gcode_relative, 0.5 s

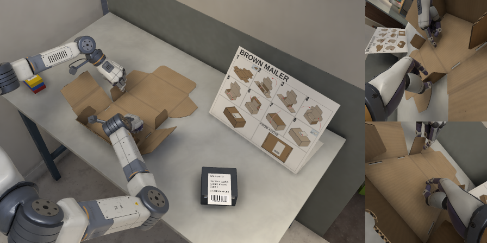R 567 39 6, 1 3 -100, 94 35 2, 0, tips 32 78 94, 29 114 120, 6 40 64, -10 38 59, -22 38 54. L 687 212 61, 26 1 -96, -2 100 0, 8, tips 16 -34 124, 15 -71 126, 6 -44 74, -10 -40 66, -21 -39 60. Base. Camera -1 -675 1219, 48 38 -79, 63 -78 0

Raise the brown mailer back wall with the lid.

T2 G91 G1 X0.0 Y0.0 Z0.0 A0.0 B0.0 C0.0 S0.0
T2 M100 (thumb) -0.6 -5.6 0.1
T2 M100 (index) 0.4 8.2 0.1
